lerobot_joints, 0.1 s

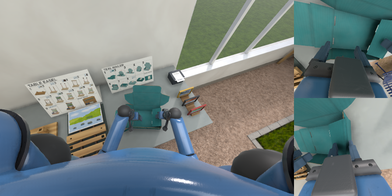R joints -16 -11 109 13 -78 12, 410 -70 76, 25 31 -92, 10 -95 -29, 37. L joints -15 -14 116 7 -91 17, 374 111 92, 16 -16 -97, 0 -99 16, 80. Torso joints 777. Base. Camera 97 5 886, 50 3 -86, 7 -100 0
{"right_j1.pos": -15.7, "right_j2.pos": -11.4, "right_j3.pos": 108.6, "right_j4.pos": 13.3, "right_j5.pos": -77.9, "right_j6.pos": 11.8, "right_grip.pos": 39, "left_j1.pos": -15.0, "left_j2.pos": -13.9, "left_j3.pos": 115.8, "left_j4.pos": 6.5, "left_j5.pos": -90.7, "left_j6.pos": 16.6, "left_grip.pos": 85, "t1.pos": 776.8, "forward.pos": 0.0, "left.pos": 0.0, "turn_left.pos": 0.0}

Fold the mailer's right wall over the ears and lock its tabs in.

{"right_j1.pos": -14.7, "right_j2.pos": -11.2, "right_j3.pos": 108.4, "right_j4.pos": 15.1, "right_j5.pos": -78.6, "right_j6.pos": 10.8, "right_grip.pos": 38, "left_j1.pos": 2.0, "left_j2.pos": -11.1, "left_j3.pos": 115.1, "left_j4.pos": 18.4, "left_j5.pos": -97.7, "left_j6.pos": 1.9, "left_grip.pos": 46, "t1.pos": 777.2, "forward.pos": 0.0, "left.pos": 0.0, "turn_left.pos": 0.0}
